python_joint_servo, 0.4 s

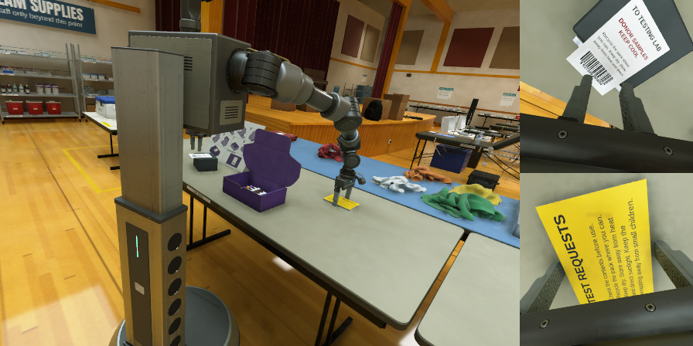R joints 75 35 -123 47 -50 17 37, 579 -477 812, 0 0 -100, -96 27 0, 110. L joints 89 44 -117 113 -64 -11 -20, 439 311 923, 0 0 -100, 6 -100 0, 34. Torso joints 846. Base. Camera -646 -654 1319, 84 43 -33, 49 -87 11
right.servo_j([1.303, 0.607, -2.139, 0.814, -0.869, 0.288, 0.649])
right.gripper.move(0.110)
left.servo_j([1.554, 0.772, -2.049, 1.976, -1.119, -0.197, -0.346])
left.gripper.move(0.034)
torso.move(0.846)
base.move(0.000, 0.000, 0.000)

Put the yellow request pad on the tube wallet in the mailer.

right.servo_j([1.304, 0.607, -2.139, 0.817, -0.870, 0.286, 0.651])
right.gripper.move(0.088)
left.servo_j([1.554, 0.772, -2.049, 1.975, -1.119, -0.197, -0.346])
